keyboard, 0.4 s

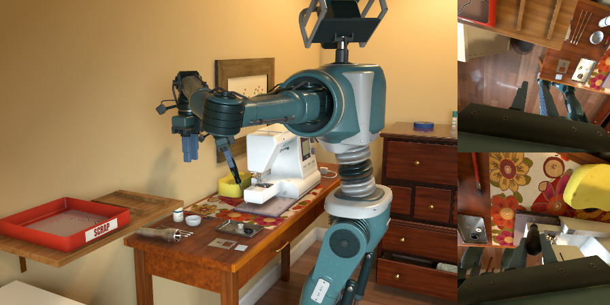R 4 435 1813, 33 95 3, 7 -5 100, 25. L -112 287 1286, 0 100 1, 48 0 88, 24. Base. Camera 1382, 0 21 98, 100 2 0

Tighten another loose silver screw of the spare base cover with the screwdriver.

R> a1 w1 i5 e16 x25
